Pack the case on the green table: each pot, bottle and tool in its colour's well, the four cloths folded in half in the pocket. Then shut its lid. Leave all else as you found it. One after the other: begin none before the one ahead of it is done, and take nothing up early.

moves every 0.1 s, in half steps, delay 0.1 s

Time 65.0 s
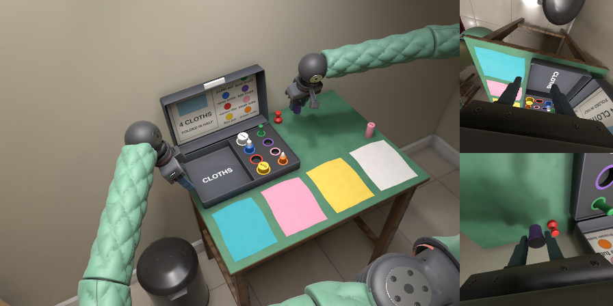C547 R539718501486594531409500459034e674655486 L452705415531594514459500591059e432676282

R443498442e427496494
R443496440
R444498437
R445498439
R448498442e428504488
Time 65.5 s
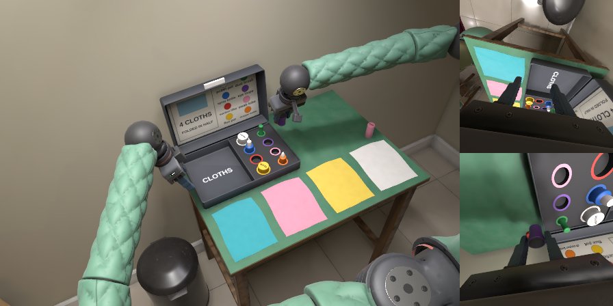C547 R524718485486594531409500459034e658653484 L452705415531594514459500591059e432676283

R451500448e432502487
R460508455
R471518467501498502500
R487526483
R496526495
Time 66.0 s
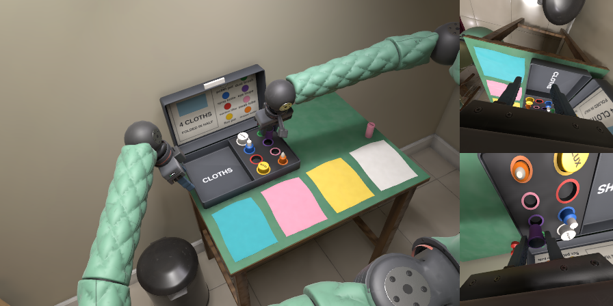C547 R513721474486594531409500458034e645653481 L452705415531594514459500591059e432676283

R502518499
R504510499
R504504499
hold
hold
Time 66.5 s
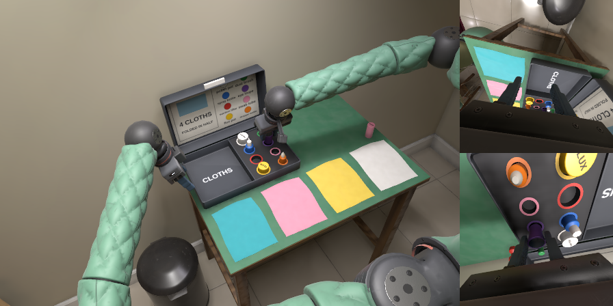C547 R513725474485594531409500458034e644656482 L452705415531594514459500591059e432676283

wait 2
R499498498
hold
R501500498
R502504499
R502508499
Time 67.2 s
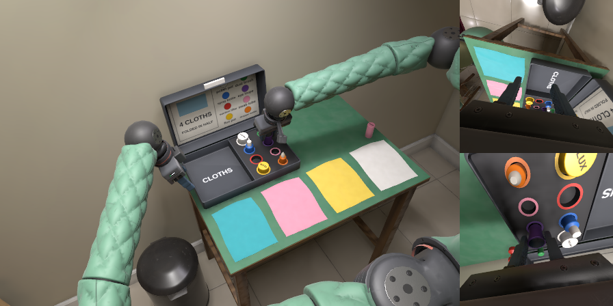C547 R512726474485594531409500458034e644657482 L452705415531594514459500591059e432676283

R502508499
R503508497
R503508497
R502508499
R502506499e484502496
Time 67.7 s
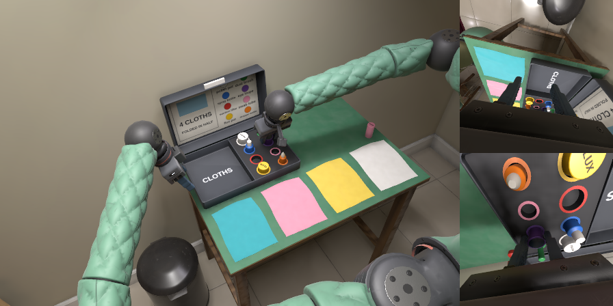C547 R512729474485594531409500458034e643658482 L452705415531594514459500591059e432676283

Re489502497
R501498498
hold
R502498499
hold
hold
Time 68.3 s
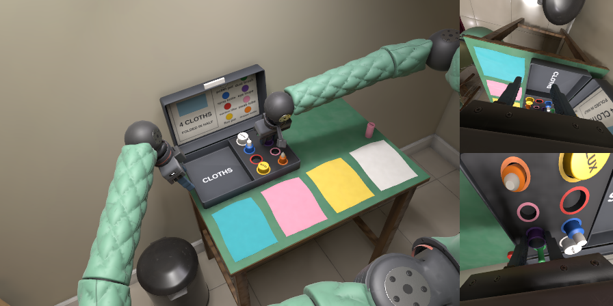C547 R512730474485594531409500458034e643658482 L452705415531594514459500591059e432676283

R504498499500502500512
hold
hold
hold
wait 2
R501488498
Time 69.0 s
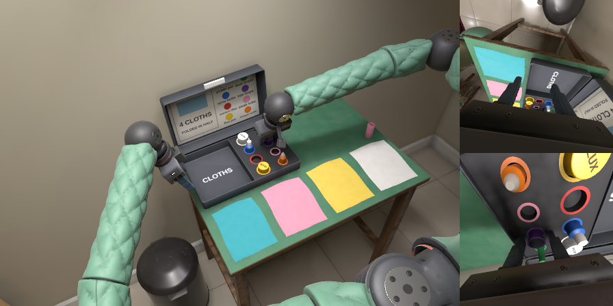C547 R512730474486594531409500459046e643658482 L452705415531594514459500591059e432676283

R501478498
R502462499
R504448501500498500500
R512438507502494501500
R521442515502488501500e523478501
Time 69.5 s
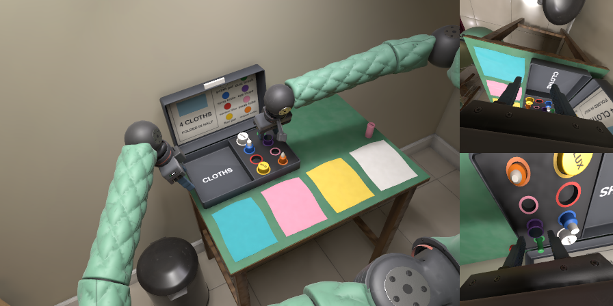C547 R513722474485594531409500458046e644655482 L452705415531594514459500591059e432676283

R532460524502480501500e540490507
R538478529503472503497e549504511
R543492533503468503500
R543496533503468503500
R545496533503468503500
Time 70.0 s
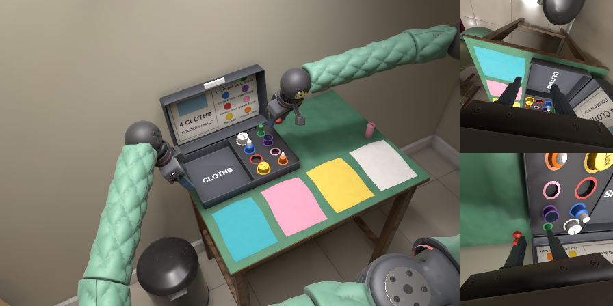C547 R521715481477593529421499439043e657652484 L452705415531594514459500591059e432676283

R545496533503466503500
R545496533504466505500e560520507
R543498533504468505500
R541496534503470503497
R535498534503468503500
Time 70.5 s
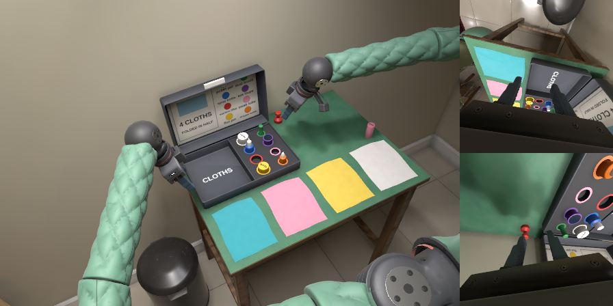C547 R532715491465591523443499418043e676656486 L452705415531594514459500591059e432676282

R515496544503468503497
R492498552504470505500
R464500556504472505500e470530505
R447506555504474505500e449532504
R454520543501482504500e445530504
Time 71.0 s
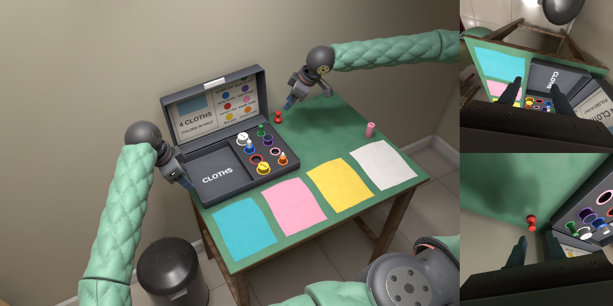C547 R530716503457589515468500405040e682663487 L452705415531594514459500591059e432676282

R472538527501492502500e463536502
R489542512
R499536502
R502524499
R501516498
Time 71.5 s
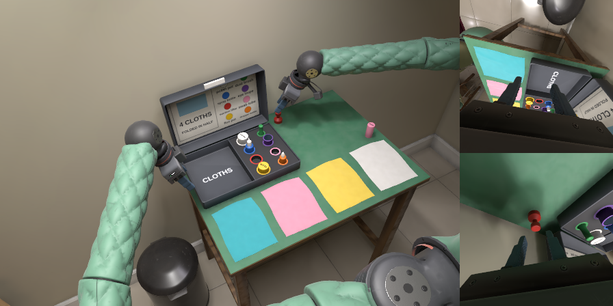C547 R524725509455588512473500404040e675669488 L452705415531594514459500591059e432676283

R501504498
hold
hold
R502500499
R502506499500498500500
R501514498
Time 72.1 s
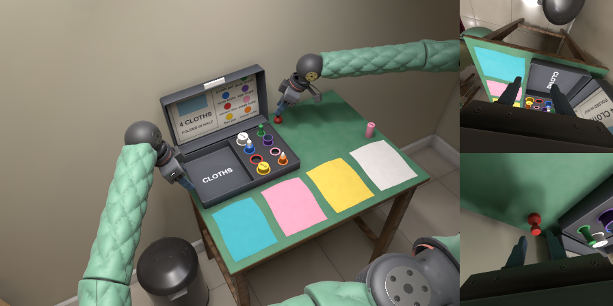C547 R524727509455588512473500404040e675671488 L452705415531594514459500591059e432676282

R503520497
R503522497
R503520497
R501512498
R501506498
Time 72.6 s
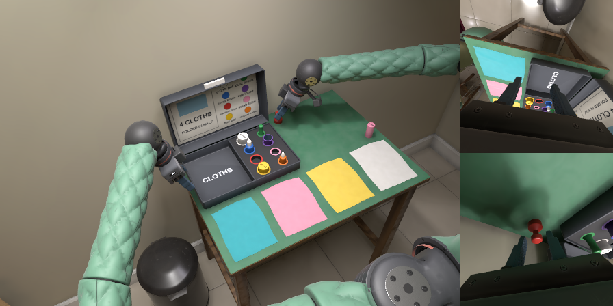C547 R524732508455588512474500403040e675674488 L452705415531594514459500591059e432676282

hold
hold
hold
R502496499501500502496
Re490502501
Le497498511
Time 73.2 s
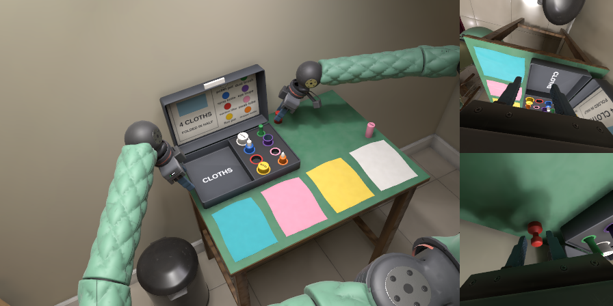C547 R524734508454588512474500403036e675675488 L452705415531594514459500591059e432676282

R502496499500500500496e487502500
R503502497
R500490500500500500496
hold
R504498499500500500496
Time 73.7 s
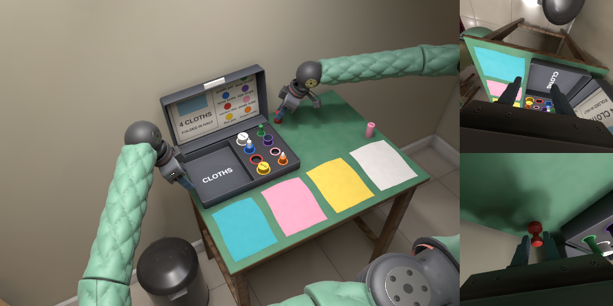C547 R524733508455588512474500403028e675674488 L452705415531594514459500591059e432676282

hold
R501496498500500500496
R501496498
R502496499502500499496
hold
